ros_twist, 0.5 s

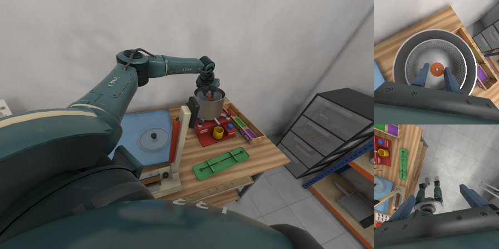R 369 -192 1387, 0 0 -100, 0 -100 0, 110. L 675 366 1057, 46 9 -89, 18 -98 0, 37. Base. Head 39 43. Camera 93 53 1420, 57 47 -68, 63 -77 0

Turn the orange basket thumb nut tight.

right_twist: {linear: {x: 0.000, y: 0.000, z: 0.000}, angular: {x: 0.00, y: 0.00, z: 0.00}}
right_gripper: {position: 0.110}
left_twist: {linear: {x: 0.001, y: -0.001, z: -0.001}, angular: {x: 0.00, y: 0.00, z: 0.00}}
left_gripper: {position: 0.000}
cmd_vel: {linear: {x: 0.000, y: 0.000}, angular: {z: 0.000}}
head: {pan: 0.00, tilt: 0.00}
